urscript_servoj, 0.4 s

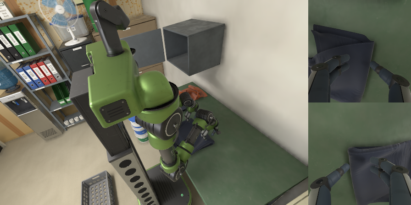R joints -25 -4 115 -14 -79 -156, 442 -75 74, -9 1 -100, -100 1 9, 48, tips 0 -33 146, 12 32 146, -12 32 146. L joints -18 -7 118 -12 -78 -160, 438 122 75, -9 0 -100, 99 5 -9, 47, tips 0 33 145, 12 -32 147, -12 -32 147. Torso joints 653. Base. Camera -7 -545 935, 19 75 -63, 91 -38 -18
servoj([-0.4343, -0.0768, 2.0077, -0.2449, -1.3745, -2.7176]) # right
rq_move(158) # right
set_thumb([0.000, -0.033, 0.146]) # right
set_index([0.012, 0.032, 0.146]) # right
set_middle([-0.012, 0.032, 0.146]) # right
servoj([-0.3216, -0.1260, 2.0604, -0.2164, -1.3675, -2.7874]) # left
rq_move(159) # left
set_thumb([0.000, 0.033, 0.145]) # left
set_index([0.012, -0.032, 0.147]) # left
set_middle([-0.012, -0.032, 0.147]) # left
set_torso([0.653])
set_base([0.000, 0.000, 0.0000])

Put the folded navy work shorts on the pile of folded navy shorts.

servoj([-0.4218, -0.0490, 1.9647, -0.2375, -1.3643, -2.7269]) # right
set_thumb([0.000, -0.033, 0.145]) # right
set_middle([-0.012, 0.033, 0.146]) # right
servoj([-0.3049, -0.0988, 2.0184, -0.2122, -1.3611, -2.7965]) # left
rq_move(158) # left
set_base([0.000, 0.000, 0.0002])
